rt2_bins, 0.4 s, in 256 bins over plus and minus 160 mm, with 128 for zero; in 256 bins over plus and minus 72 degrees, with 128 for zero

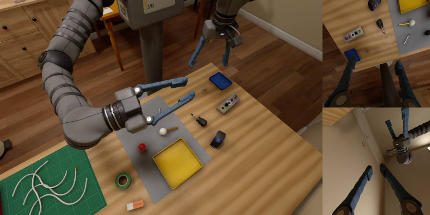R 623 -247 1186, 17 98 9, -96 14 25, 24. L 492 -11 1058, 0 0 -100, -46 -89 0, 124. Camera 783 -417 1475, -44 28 -86, 53 85 0

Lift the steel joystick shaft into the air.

0 122 140 105 70 90 145 206 128 128 128 128 128 128 0
